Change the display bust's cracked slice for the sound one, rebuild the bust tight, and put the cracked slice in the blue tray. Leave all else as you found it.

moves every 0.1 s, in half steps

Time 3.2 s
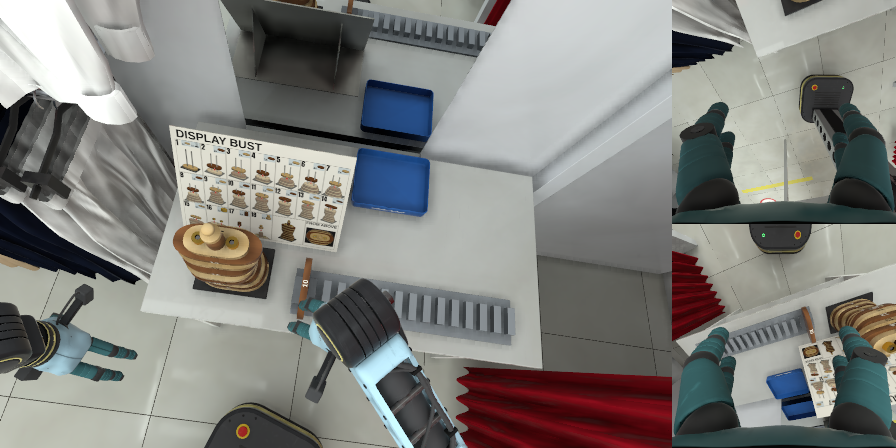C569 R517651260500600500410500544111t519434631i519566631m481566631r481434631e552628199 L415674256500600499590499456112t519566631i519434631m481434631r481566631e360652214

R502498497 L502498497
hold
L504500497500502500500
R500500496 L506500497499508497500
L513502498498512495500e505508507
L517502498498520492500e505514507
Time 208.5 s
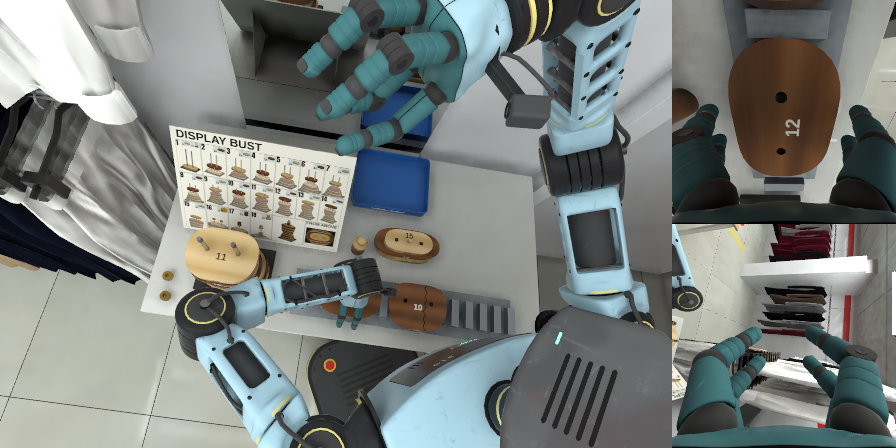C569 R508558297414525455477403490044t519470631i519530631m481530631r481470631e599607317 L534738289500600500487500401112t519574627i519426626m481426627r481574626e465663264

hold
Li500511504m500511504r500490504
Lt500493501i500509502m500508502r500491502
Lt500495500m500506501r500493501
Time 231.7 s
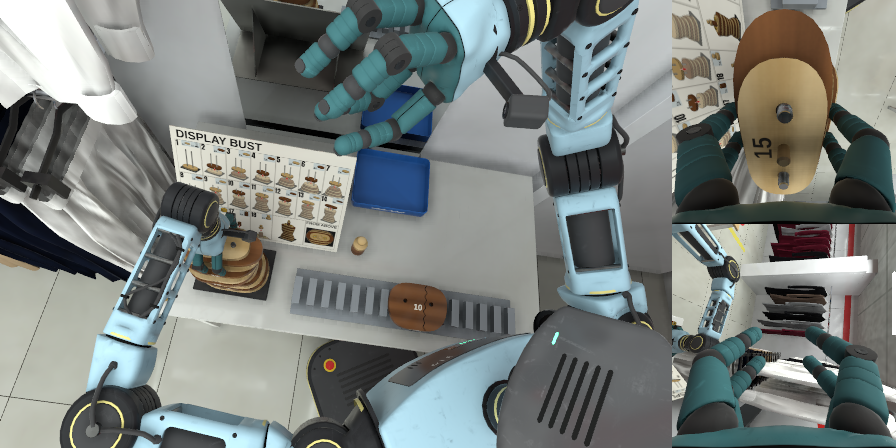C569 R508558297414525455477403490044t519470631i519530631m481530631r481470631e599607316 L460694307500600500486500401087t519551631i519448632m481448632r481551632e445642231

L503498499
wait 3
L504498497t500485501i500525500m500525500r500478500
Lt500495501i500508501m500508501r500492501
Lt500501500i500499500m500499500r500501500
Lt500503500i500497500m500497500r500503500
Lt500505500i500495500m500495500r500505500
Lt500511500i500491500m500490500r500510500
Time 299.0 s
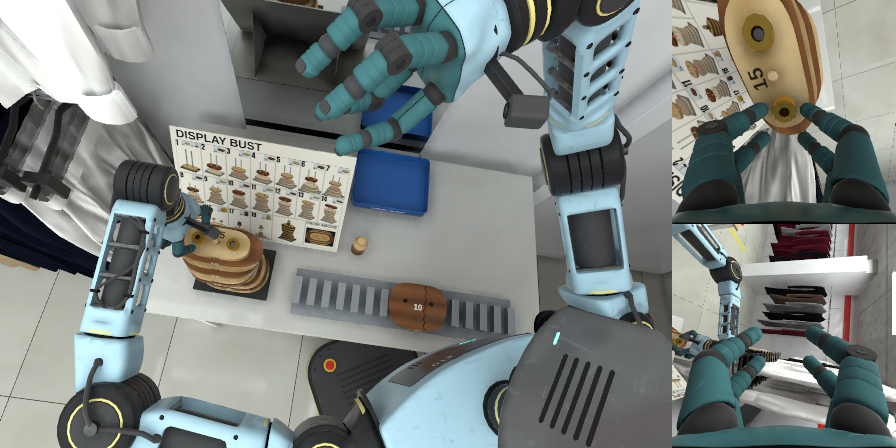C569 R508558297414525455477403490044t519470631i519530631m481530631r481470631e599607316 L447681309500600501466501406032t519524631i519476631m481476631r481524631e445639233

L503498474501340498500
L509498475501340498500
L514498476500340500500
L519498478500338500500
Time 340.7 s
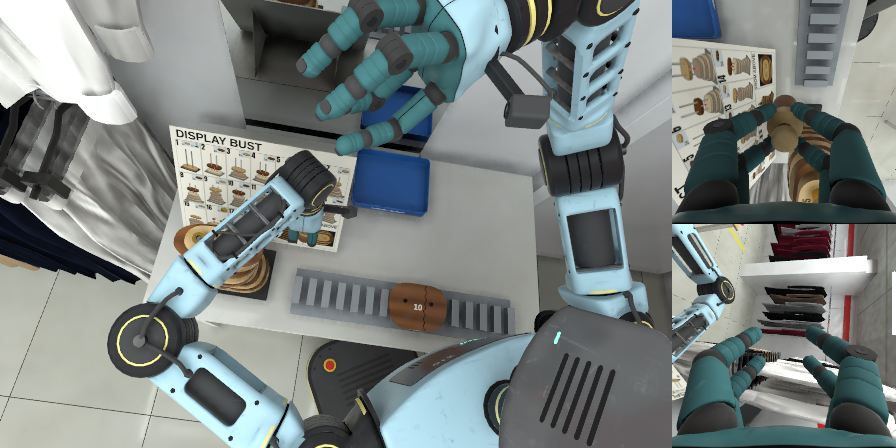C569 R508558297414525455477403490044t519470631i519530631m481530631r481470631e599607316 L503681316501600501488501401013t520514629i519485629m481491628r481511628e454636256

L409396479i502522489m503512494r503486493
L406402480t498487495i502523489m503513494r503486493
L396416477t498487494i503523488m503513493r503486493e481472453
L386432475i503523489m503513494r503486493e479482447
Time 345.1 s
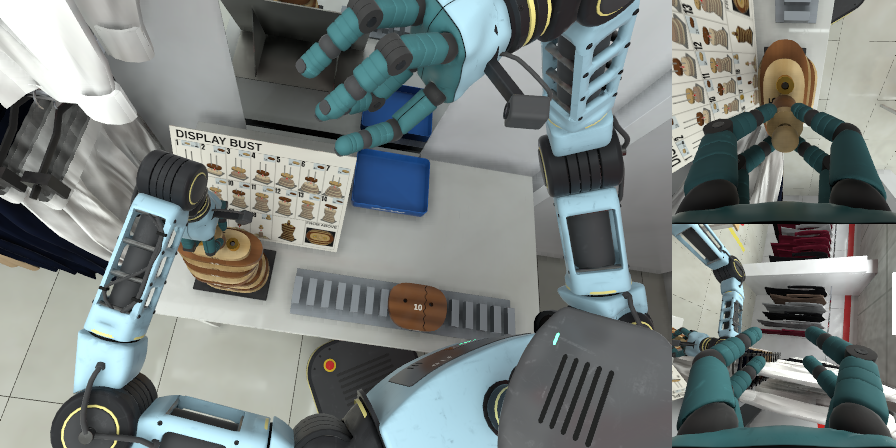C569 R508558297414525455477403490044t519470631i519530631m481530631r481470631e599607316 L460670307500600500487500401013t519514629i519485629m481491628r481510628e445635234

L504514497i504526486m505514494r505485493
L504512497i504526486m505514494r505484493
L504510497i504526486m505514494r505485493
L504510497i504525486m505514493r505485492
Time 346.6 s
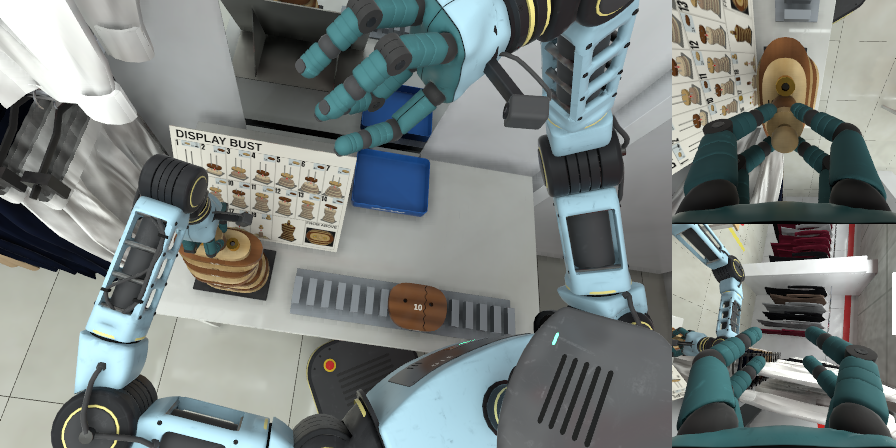C569 R508558297414525455477403490044t519470631i519530631m481530631r481470631e599607316 L460673307501600500487500401013t519514629i519485629m481491628r481510628e445636233

Li505526485m505514493r505484492
Li505526485m505514493r505484492
Li505526485m505514493r505485492
Lt498485493i505526486m505514494r505485493
Li505526486m505514494r505485493
Li505526486m505514494r505485493
Li505526486m505514493r505485493
Lt499489495i503520490m503510495r503488495
Lt499496498i501507497m501504498r501496498
Lt500501500i500499500m500499500r500501500
Lt500503500i500497500m500497500r500503500
L506496497t499505500i500496500m500495500r500505500
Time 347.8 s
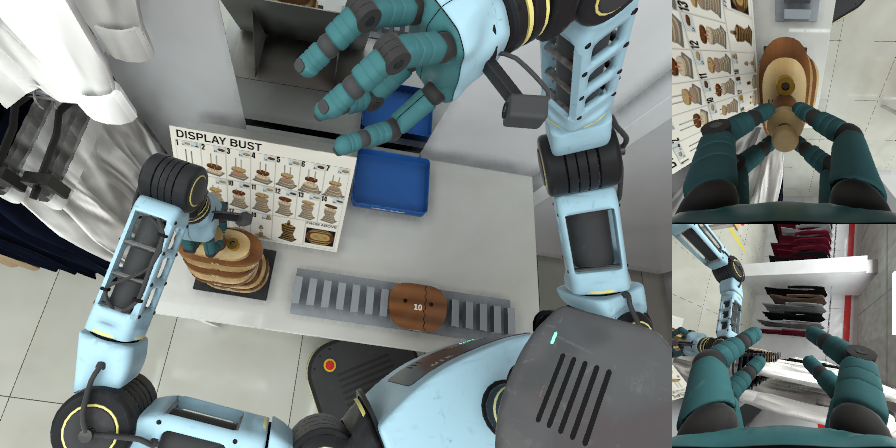C569 R508558297414526455477403490044t519470631i519530631m481530631r481470631e599607316 L460672307500600500487500401018t520516629i519482629m481489629r481512629e445636234

Lt499519501i500481501m500476501r500523501
Lt499535500i500466500m500459500r500541500
Lt499543499i500461501m500453499r500553497
Lt499536498i500460497m500458498r500544497
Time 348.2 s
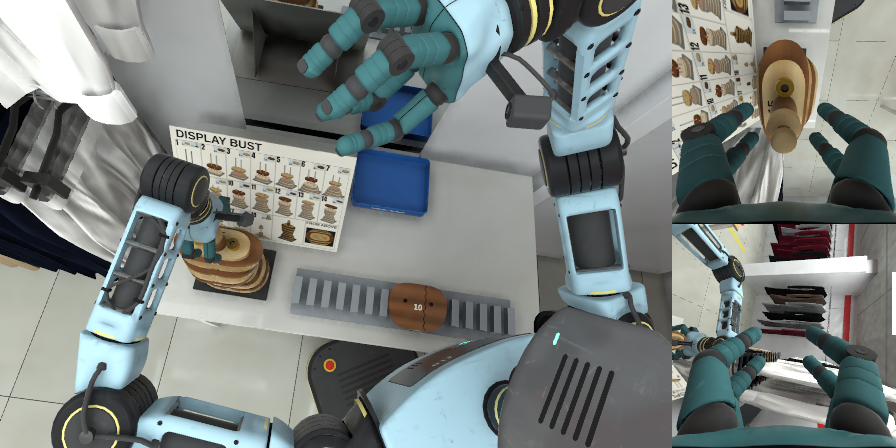C569 R509558297414525455477403489044t519470631i519530631m481530631r481470631e599607316 L461672306500600500487500401079t519550631i519454631m481455631r481546631e445636234

Lt499531491i500465490m500465491r500534491
Lt500518493i500478491m500478492r500519493
Li500488494r500509495
hold
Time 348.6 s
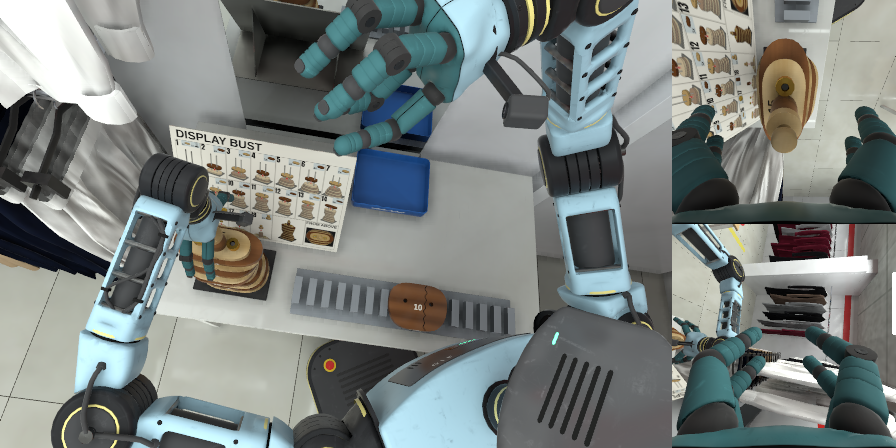C569 R508558297414526455477403489044t519470631i519530631m481530631r481470631e599607316 L460672307501600500487500401112t519579623i519422623m481422623r481579623e445636234

hold
L508502498
L544518490
L583536482
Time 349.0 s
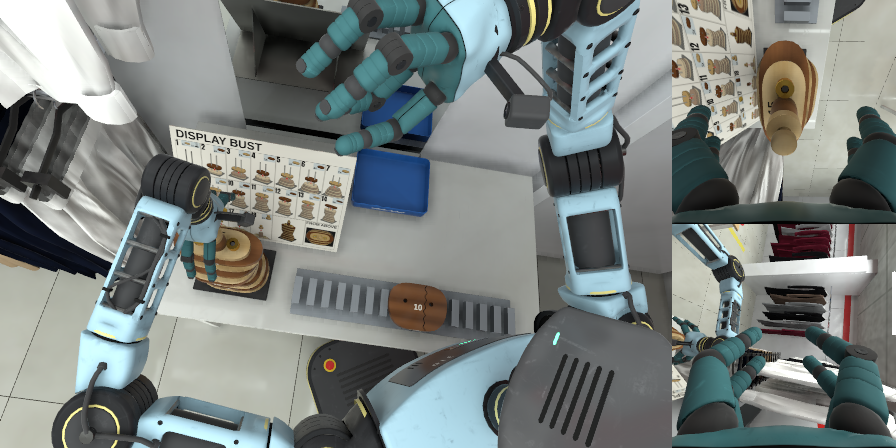C569 R508558297414525455477403490044t519470631i519530631m481530631r481470631e599607316 L462673306500600500488500401112t519580623i519420623m481421623r481579623e445636233

L617550476
L632556473e504510518
L637558471e504512525
L637558471e509510537
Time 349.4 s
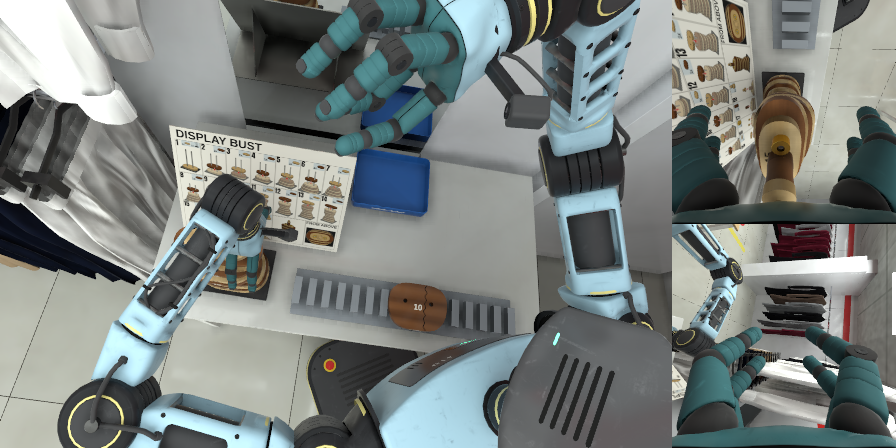C569 R508558297414525455477403489044t519470631i519530631m481530631r481470631e599607316 L481681303499600500488500401112t519580623i519420623m481420622r481580623e446638236

L637560471
L637560471
L638560469
L638560469
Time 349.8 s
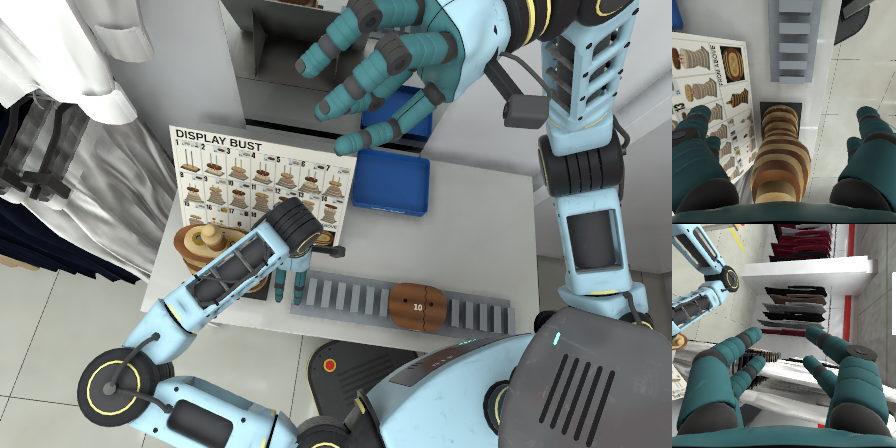C569 R508558297414526455477403489044t519470631i519530631m481530631r481470631e599607316 L502691298499600500488500401112t519580623i519420623m481420622r481580623e448640245

L638560469
L638560469
L637558471e563528592
L637560471
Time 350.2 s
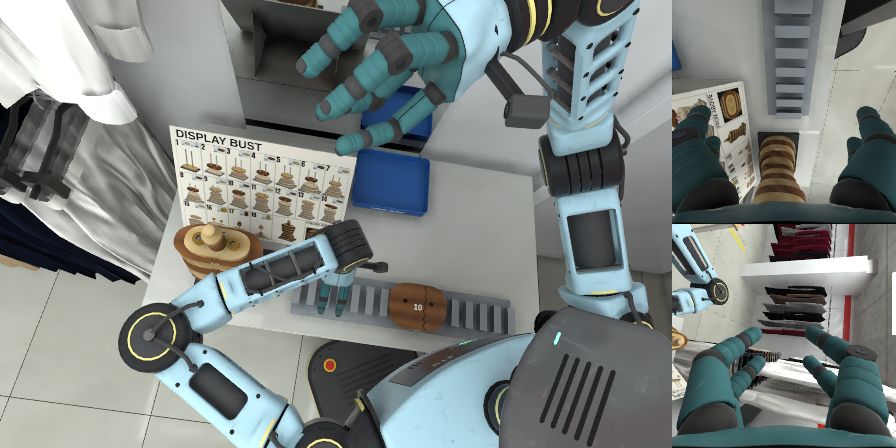C569 R508558297414526455477403489044t519470631i519530631m481530631r481470631e599607316 L524701294499600500488500401112t519580623i519420623m481420622r481580623e456645259

L637560471
L638560469
L637558468
L636560470
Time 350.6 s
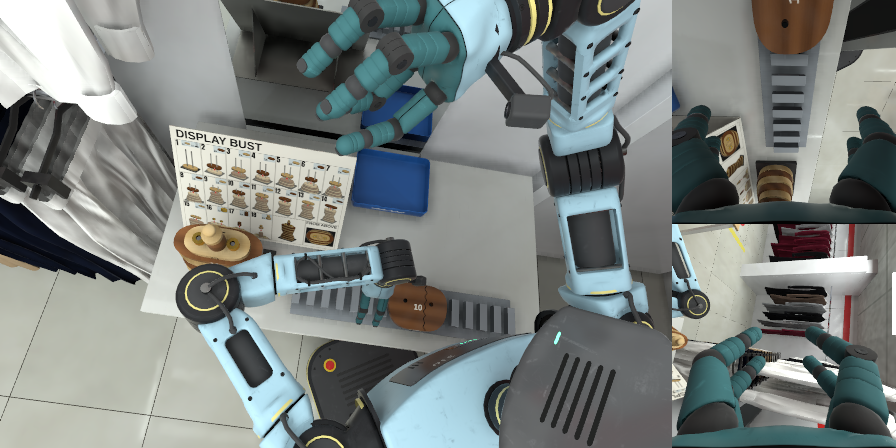C569 R508558297414526455477403489044t519470631i519530631m481530631r481470631e599607316 L545711290499600499488499401112t519580623i519420623m481420622r481580623e471651273

L636560470
L637560471
L637560471e628542537
L630556472
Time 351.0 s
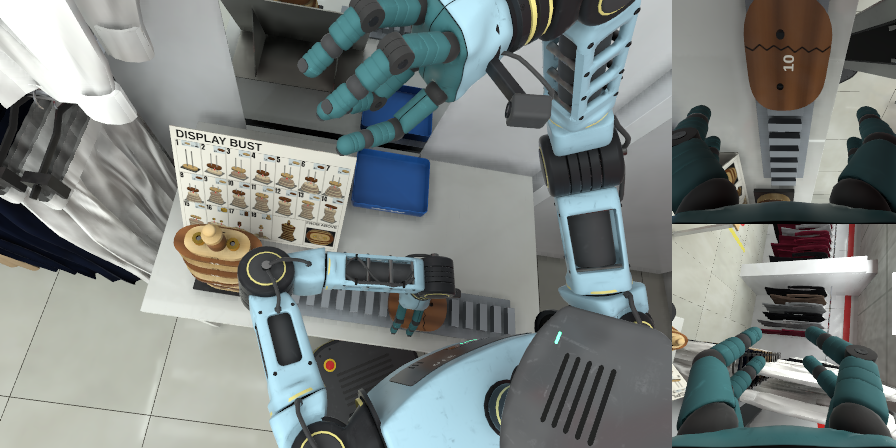C569 R509558297414526455477403489044t519470631i519530631m481530631r481470631e599607316 L566721285499600499488499401112t519580623i519420623m481420622r481580623e491659282

L595540477
hold
hold
hold
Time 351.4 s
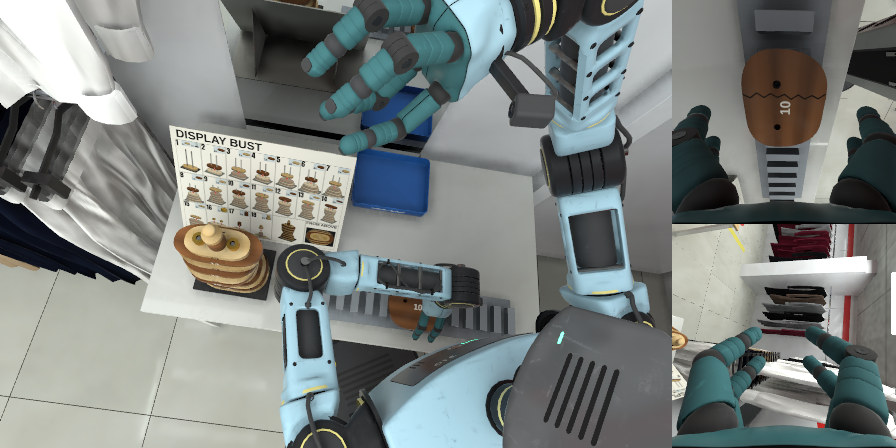C569 R509558297414525455477403490044t519470631i519530631m481530631r481470631e599607316 L578726283499600500488500401112t519580623i519420623m481420622r481580623e503662284

L501500498
hold
hold
L501500498
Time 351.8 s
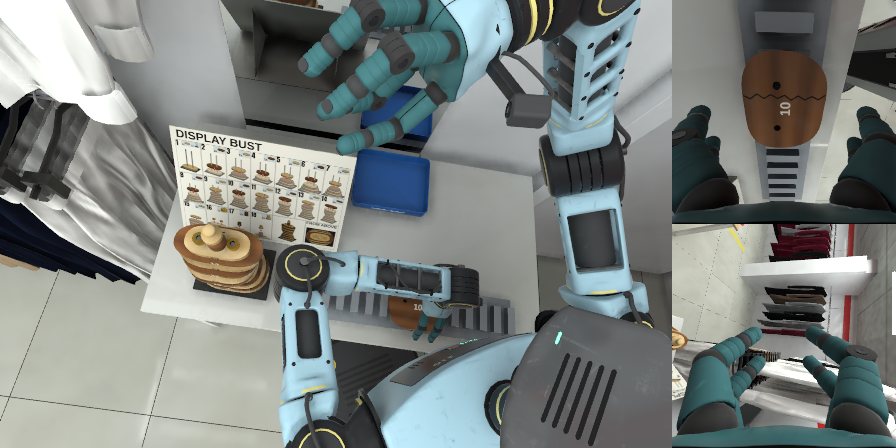C569 R509558297414525455477403490044t519470631i519530631m481530631r481470631e599607316 L578726283500600500487500401112t519580623i519420623m481420622r481580623e503663284

hold
L497502498
hold
hold
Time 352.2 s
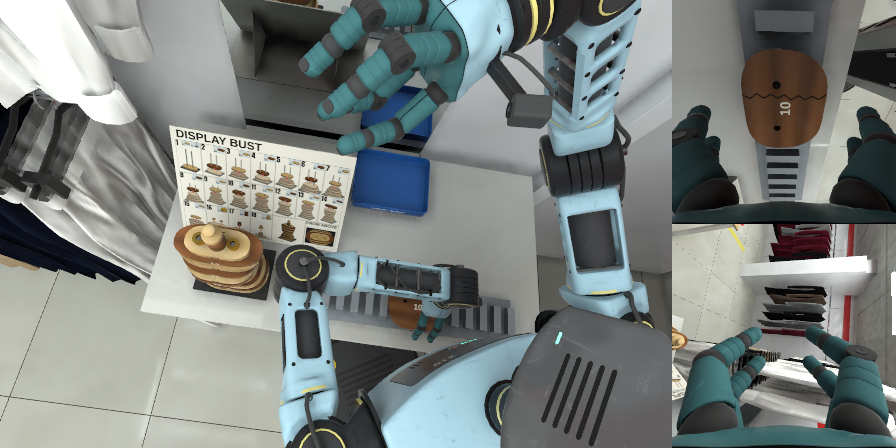C569 R509558297414525455477403490044t519470631i519530631m481530631r481470631e599607316 L578726283500600500488500401112t519580623i519420623m481420622r481580623e503663284

hold
hold
L499516497
L499532497
L499546497500502500500
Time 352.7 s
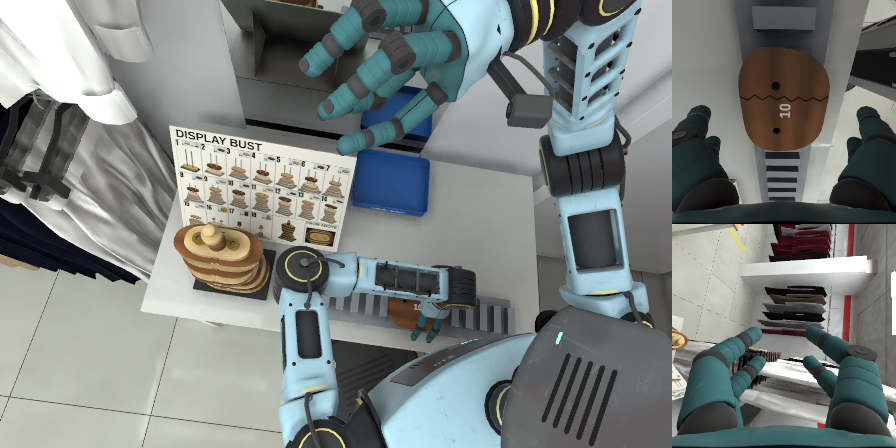C569 R509558297414525455477403490044t519470631i519530631m481530631r481470631e599607316 L578729283500600500487500401112t519580623i519420623m481420622r481580623e503664283

L499550497
L498550499
L499544497
L498530499
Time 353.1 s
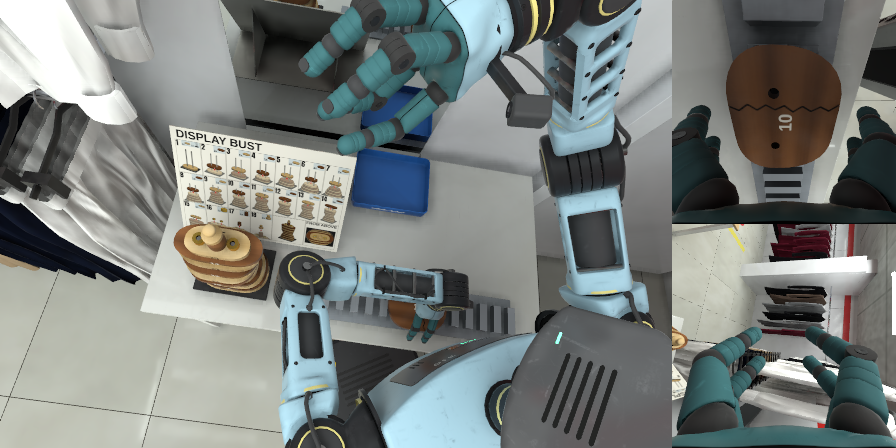C569 R509558297414525455477403490044t519470631i519530631m481530631r481470631e599607316 L578737283500600500487500401112t519580623i519420623m481420622r481580623e503667282

hold
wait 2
L501500498
hold
Lt500486508i500513508m500511507r500488507
